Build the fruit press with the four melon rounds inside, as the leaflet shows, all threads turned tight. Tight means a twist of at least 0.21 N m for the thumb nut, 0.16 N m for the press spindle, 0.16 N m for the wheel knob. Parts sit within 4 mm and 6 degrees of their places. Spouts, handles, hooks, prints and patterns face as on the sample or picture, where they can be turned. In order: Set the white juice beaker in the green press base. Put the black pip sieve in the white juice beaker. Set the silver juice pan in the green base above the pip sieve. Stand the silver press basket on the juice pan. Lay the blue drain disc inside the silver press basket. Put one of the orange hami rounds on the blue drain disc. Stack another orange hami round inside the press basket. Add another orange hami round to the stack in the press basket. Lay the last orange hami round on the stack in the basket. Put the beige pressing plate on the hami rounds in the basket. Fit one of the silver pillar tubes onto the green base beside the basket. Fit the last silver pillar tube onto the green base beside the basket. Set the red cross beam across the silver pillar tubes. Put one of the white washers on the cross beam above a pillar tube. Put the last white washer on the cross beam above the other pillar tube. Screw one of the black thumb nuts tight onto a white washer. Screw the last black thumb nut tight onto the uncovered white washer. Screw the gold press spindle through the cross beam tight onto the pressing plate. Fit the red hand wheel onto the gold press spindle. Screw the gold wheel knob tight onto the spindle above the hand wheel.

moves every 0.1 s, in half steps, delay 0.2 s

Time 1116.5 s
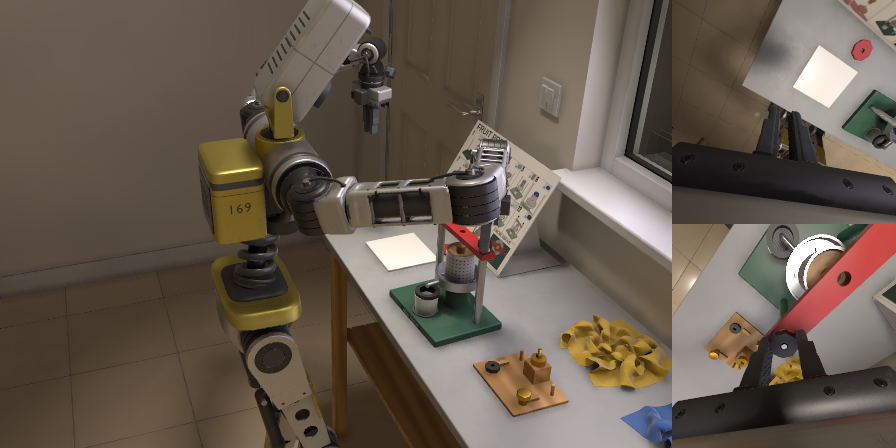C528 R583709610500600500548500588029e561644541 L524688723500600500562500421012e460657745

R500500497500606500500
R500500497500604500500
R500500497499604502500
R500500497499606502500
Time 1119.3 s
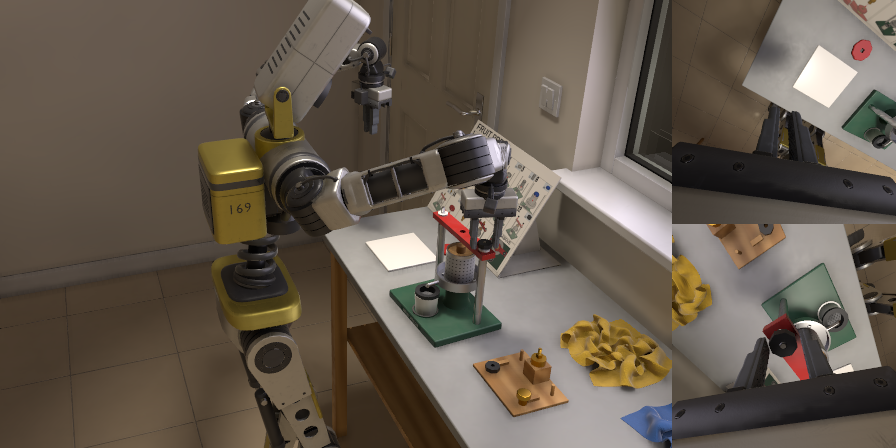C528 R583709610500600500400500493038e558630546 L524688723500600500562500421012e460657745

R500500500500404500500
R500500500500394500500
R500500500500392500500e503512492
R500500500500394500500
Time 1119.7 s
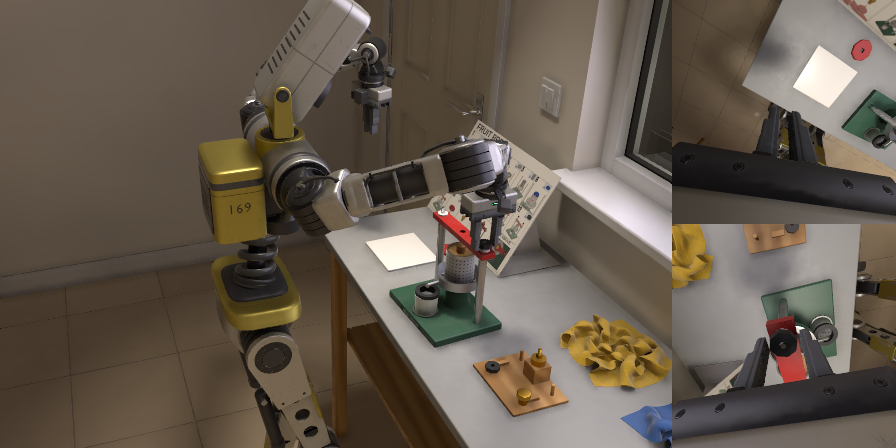C528 R583709609500600500418500443038e559633545 L524688723500600500562500421012e460657745

R500500500500394500500
R500500500500394500500
R500500500500394500500
R500500500502392501500e502510497
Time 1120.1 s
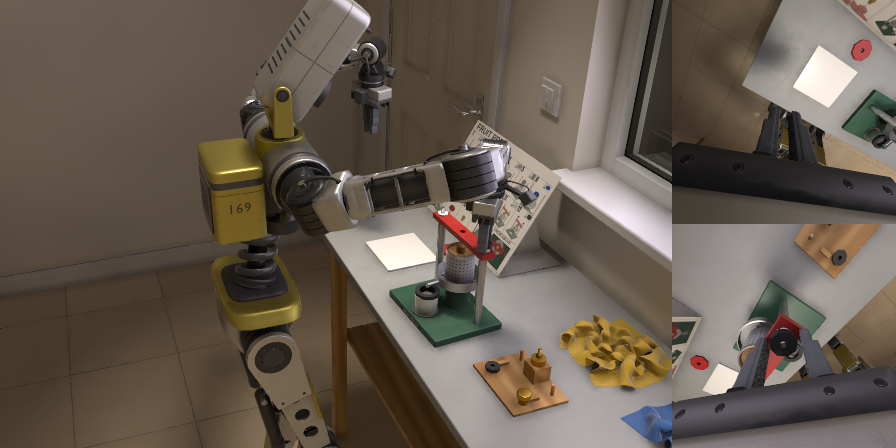C528 R583709609500600500494500400038e560637544 L524688723500600500562500421012e460657745

R500500500500392500500
R500500500501394498500
R500500500500394500500
R501500498500394500500
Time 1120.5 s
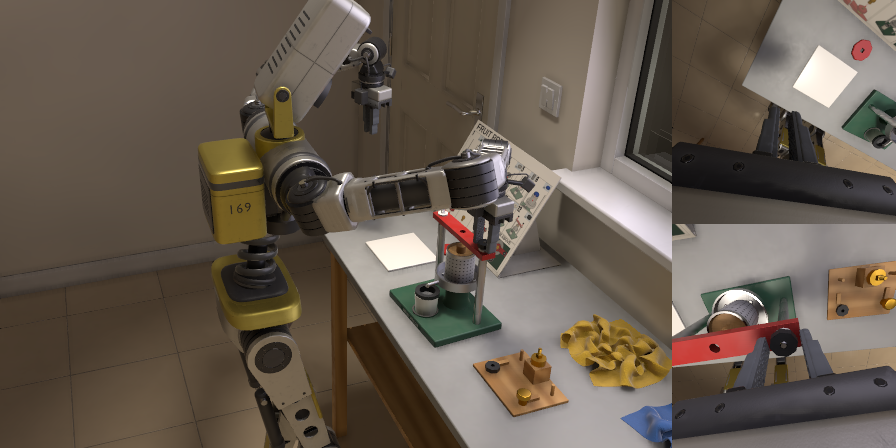C528 R583709610500600500569500427038e560639542 L524688723500600500562500421012e460657745

R500500500500392500500e501506498
R499500502500392500500
R499500502500394500500
R501502498500394500500
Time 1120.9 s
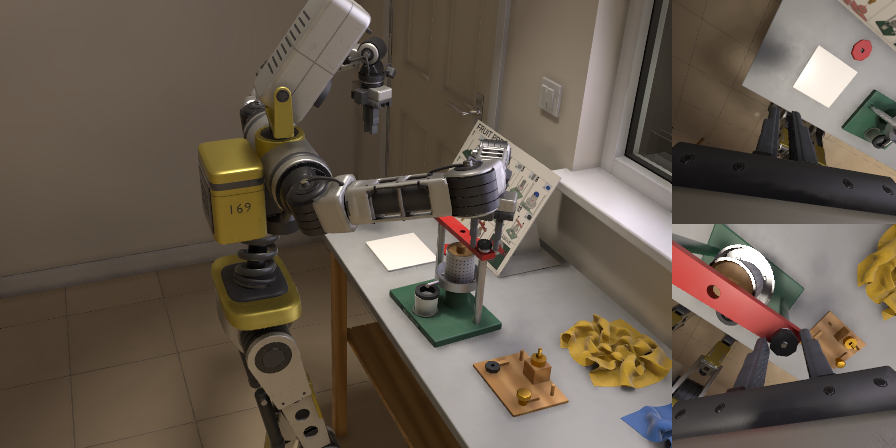C528 R583709609500600500600500490038e561642542 L524688723500600500562500421012e460657745

R501500498500392500500e501508498
R500500500500394500500
R499500502500394500500
R500500500500392500500
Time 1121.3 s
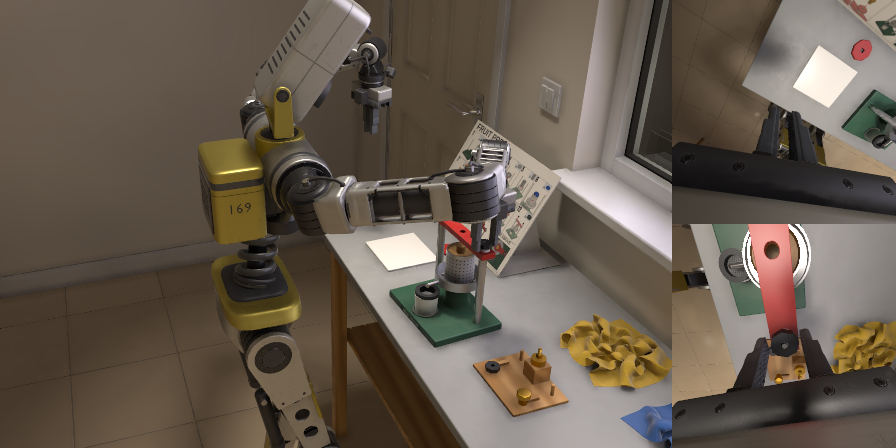C528 R583709609500600500569500572038e561644541 L524688723500600500562500421012e460657745

R501500498500392500500e500502497
R500500500500394500500
R499500502500418500500
R500500500500460500500
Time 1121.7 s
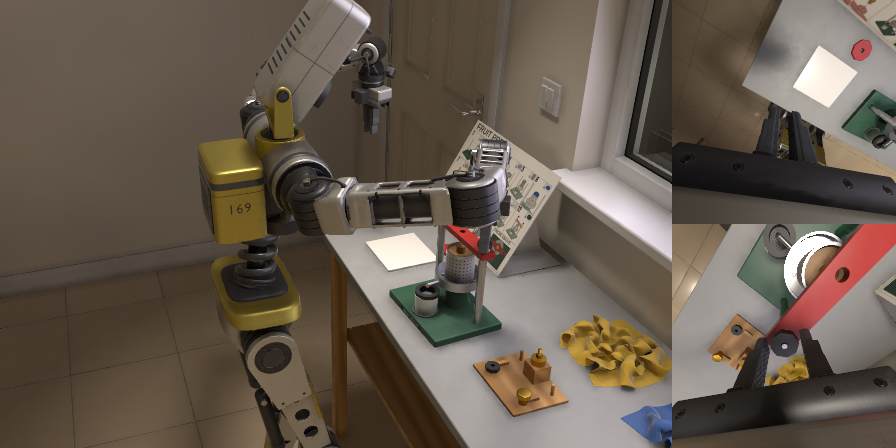C528 R583709609500600500505500600038e561645541 L524688723500600500562500421012e460657745

hold
R500500500
hold
R500500500500508500500
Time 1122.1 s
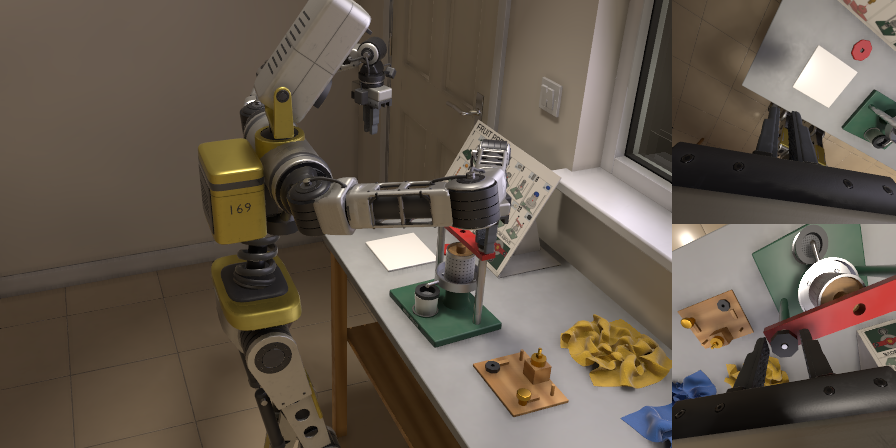C528 R583709609500600500477500597038e562646541 L524688723500600500562500421012e460657745

R500500500500520500500
R500500500500520500500
R500500500500510500500
hold
